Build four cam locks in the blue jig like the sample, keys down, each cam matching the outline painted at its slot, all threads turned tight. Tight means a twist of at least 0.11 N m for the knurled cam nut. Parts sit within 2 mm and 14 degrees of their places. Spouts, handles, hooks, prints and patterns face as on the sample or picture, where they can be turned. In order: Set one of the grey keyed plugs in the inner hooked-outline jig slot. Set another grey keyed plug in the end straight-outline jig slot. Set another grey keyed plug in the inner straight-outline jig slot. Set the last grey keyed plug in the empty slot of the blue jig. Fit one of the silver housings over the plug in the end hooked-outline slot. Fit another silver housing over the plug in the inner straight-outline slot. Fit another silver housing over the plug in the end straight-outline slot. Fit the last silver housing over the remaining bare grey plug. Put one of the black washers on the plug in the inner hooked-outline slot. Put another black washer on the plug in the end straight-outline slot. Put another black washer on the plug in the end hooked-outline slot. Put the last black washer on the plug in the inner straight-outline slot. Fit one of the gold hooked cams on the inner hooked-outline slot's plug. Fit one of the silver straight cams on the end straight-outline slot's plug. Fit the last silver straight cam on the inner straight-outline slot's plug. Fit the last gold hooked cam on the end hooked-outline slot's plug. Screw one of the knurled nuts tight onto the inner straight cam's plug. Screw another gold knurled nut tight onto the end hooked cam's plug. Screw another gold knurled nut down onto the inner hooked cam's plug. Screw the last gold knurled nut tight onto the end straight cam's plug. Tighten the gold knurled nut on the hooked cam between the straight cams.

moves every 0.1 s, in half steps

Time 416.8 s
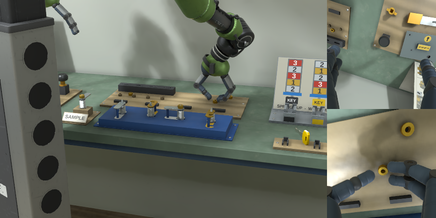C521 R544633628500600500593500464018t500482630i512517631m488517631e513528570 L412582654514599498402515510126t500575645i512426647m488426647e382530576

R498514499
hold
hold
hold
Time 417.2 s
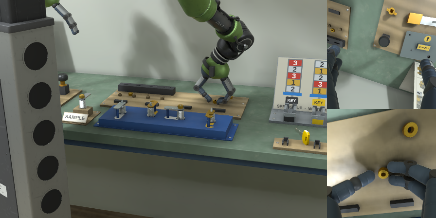C521 R544636628500600500594500465018t500482629i512517631m488517631e514527572 L412582654514599498402515510126t500575645i512426647m488426647e382530576

Rt500503501i500495500m500496500
Rt500504501m500495500
Ri500495500m500495500
Rt500505500i500495500m500495500
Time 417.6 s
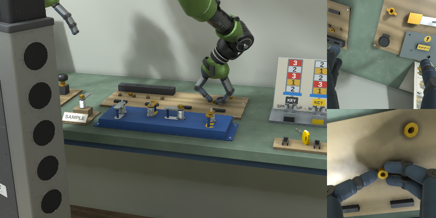C521 R544636628500600500594500465010t500486629i512512631m488513631e514527572 L412582654514599498402515510126t500575645i512426647m488426647e382530576

Rt500505500i500495500m500495500
Rt500499500i500494500m500499500
Rt500501500i500499499m500499499
Rt500503498i500498498m500497498
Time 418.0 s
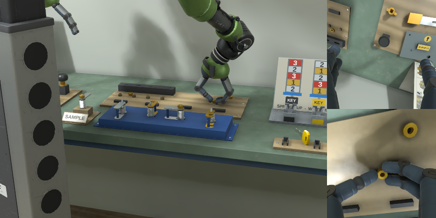C521 R544636628500600500594500465007t500486629i512510631m488512631e514527572 L412582654514599498402515510126t500575645i512426647m488426647e382530576

hold
hold
R499488494498496499500
R497474486499490497500
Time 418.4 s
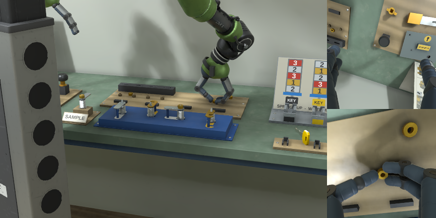C521 R544636628500600500594500465007t500487629i512510631m488512631e514527572 L412582654514599498402515510126t500575645i512426647m488426647e382530576

R495464472499472497500
R492462454499452494500
R491464438499432494500
R488468427500418493500
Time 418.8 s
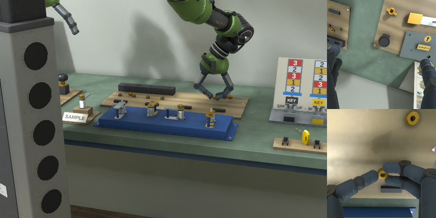C521 R543630621503600500599497490007t500487629i512510631m488512631e508531565 L412582654514599498402515510126t500575645i512426647m488426647e382530576

R487470422500410493500
R485470418500408493500
R486470416500406493500
R486470416500406493500
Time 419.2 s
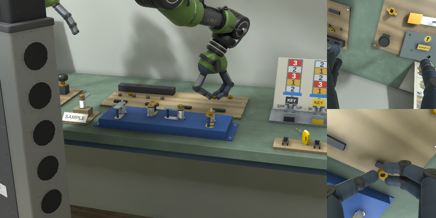C521 R541625609506600504592493539007t500487629i512510631m488512631e501535557 L412582654514599498402515510126t500575645i512426647m488426647e382530576

R487470415502406494500
R485470415502406494500
R485470415502404497500
R485470415501404498500
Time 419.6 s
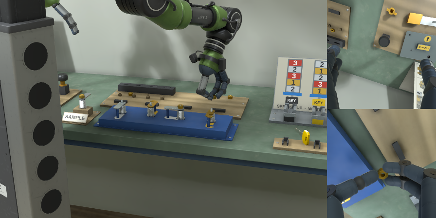C521 R539621597506599509561489578007t500487629i512510631m488512631e491537547 L412582654514599498402515510126t500575645i512426647m488426647e383530576

R485470415500404500500
R486470413497404501500
R486472416496406499500
R487478419496408499500
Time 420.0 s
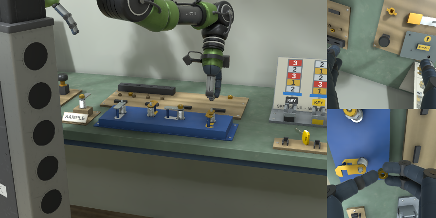C521 R538617585502599511522489597007t500487629i512510631m488512631e482538537 L412582654514599498402515510126t500575645i512426647m488426647e383530576

R488496432496424499500
R491514448496444499500
R494518469497466501500
R498512484498482499500
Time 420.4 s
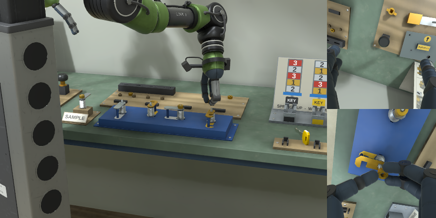C521 R536618576498600509486491599007t500487629i512510631m488512631e476537531 L412582654514599499402515510126t500575645i512426647m488426647e383530576

R499506494
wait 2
R498500499
hold
R498504499
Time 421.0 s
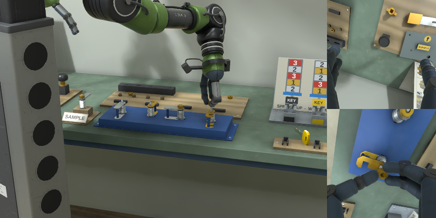C521 R536618576499600508484492598007t500487629i512510631m488512631e475537530 L412582654514599498402515510126t500575645i512426647m488426647e383530576

R501508498
R501512498
R501512498
R498512499
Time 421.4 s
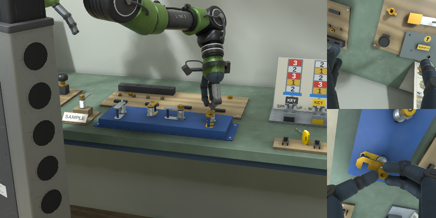C521 R536620576499600508484492598007t500487629i512510631m488512631e475537531 L412582654514599498402515510126t500575645i512426647m488426647e383530576

R498510499
R498510499t500502500i500497498m500496498
R500508500
R498508499
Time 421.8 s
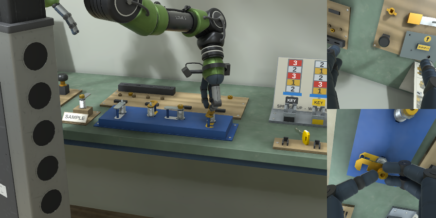C521 R536621576498600508484492598007t500487629i512510631m488511631e476537531 L412582654514599498402515510126t500575645i512426647m488426647e383530576

hold
hold
hold
R498498499500526500500t500504498
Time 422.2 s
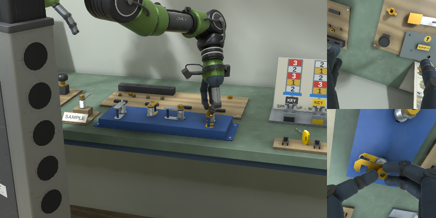C521 R536622576499600508484492598007t500487630i512510631m488511631e476537531 L412582654514599498402515510126t500575645i512426647m488426647e383530576

R498498499500556500500t500506497i500496498m500495498
R497498501500594500500
R497500501500620500500i500495498m500494497
R497500501499636502500
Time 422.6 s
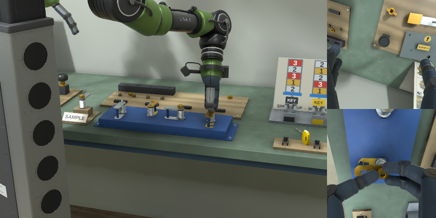C521 R536622576502600509523491597006t500488629i512510631m488512631e478538534 L412582654514599498402515510126t500575645i512426647m488426647e383530576

R497498501499644502500
R497498501499646502500
R497498501499648502500
R497498501499648502500
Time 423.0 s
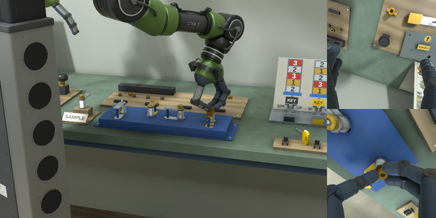C521 R536622576508600505584491554005t500488629i512509631m488512631e479538536 L412582654514599498402515510126t500575645i512426647m488426647e383530576

R497498501499648502500
R499498502501648503500
R499498502501650503500
R500498500502650501500
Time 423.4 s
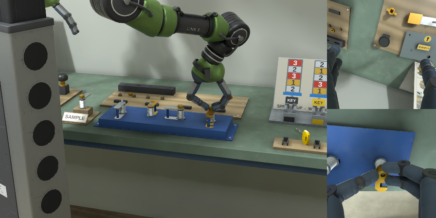C521 R536622577509600498597491479005t500488629i512509631m488512631e477538535 L412582654514599498402515510126t500575645i512426647m488426647e383530576

R500498500502650501500
R500498500502648501500
R500498500502648501500
R500498500500648500500
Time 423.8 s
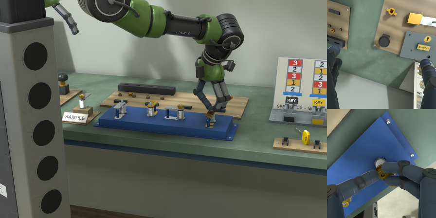C521 R537622576505600493553491416005t500488629i512509631m488512631e469537532 L412582654514599498402515510126t500575645i512426647m488426647e383530576

R500498500500648500500
R500498500500648500500
R501498498501644498500
R501498498501630498500
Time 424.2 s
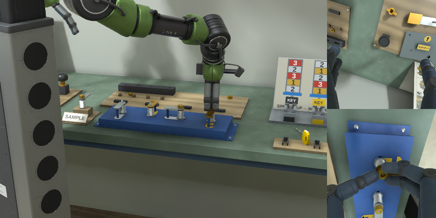C521 R537622576497600490477490403005t500488629i512509631m488511631e462535528 L412582654514599498402515510126t500575645i512426647m488426647e383530576

R502498501502610497500t500504498i500498499m500495497
R502496501502574497500t500501500i500499500m500498499
R501496503502542497500t500499500i500501500m500501500
Rt500498500i500502500m500502500
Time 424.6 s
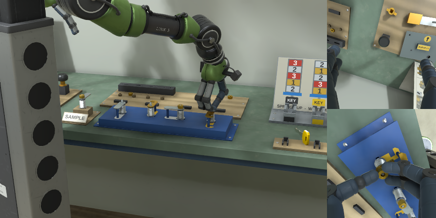C521 R537622576494600494435491424006t500487629i512509631m488512631e460534524 L412582654514599498402515510126t500575645i512426647m488426647e383530576

Rt500497500i500503500m500504500
Rt500496500i500504500m500504500
Rt500496500i500507500m500504500
Rt500498500m500502499
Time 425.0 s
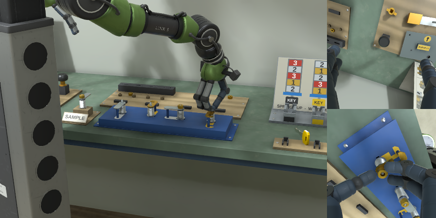C521 R537622576495600494433492426015t500483629i512514631m488516631e460534524 L412582654514599499402515510126t500575645i512426647m488426647e383530576

Rt500499500i500503499
R501500498500496500500
R500500500500476500500
R500498500500446500500
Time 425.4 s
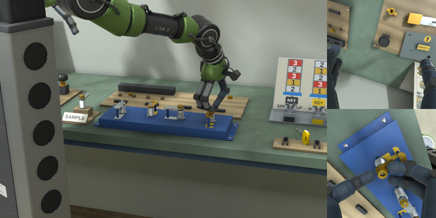C521 R537622576495600494435492424017t500482629i512517630m488517630e460534524 L412582654514599499402515510126t500575645i512426647m488426647e383530576

R497498501500412500500
R498498503502384501500
R498500503502364501500
R499498504503352499500
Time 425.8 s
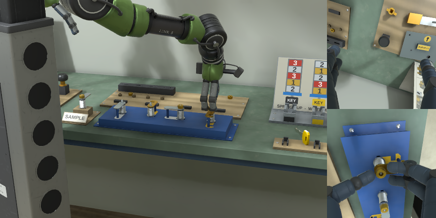C521 R536622576498600491482490402017t500482629i512516630m488517630e462535528 L412582654515599499402515510126t500575645i512426647m488426647e383530576

R499498504503346499500
R498498503504344501500
R499498502503344502500
R498498499501344503500
